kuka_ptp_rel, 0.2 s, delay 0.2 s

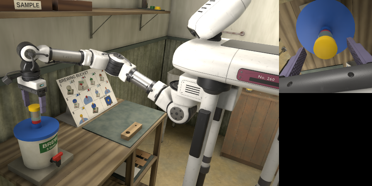R joints 1 111 -87 67 -71 101 -24, 739 342 293, 0 0 -100, 100 4 0, 86. Torso joints 630. Base. Camera -4 817 722, 45 -80 -39, -85 -51 8

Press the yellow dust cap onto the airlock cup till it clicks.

PTP_REL {A1 -2.29, A2 1.66, A3 0.64, A4 -1.39, A5 1.04, A6 1.65, A7 1.51}
GRIP(110.0)
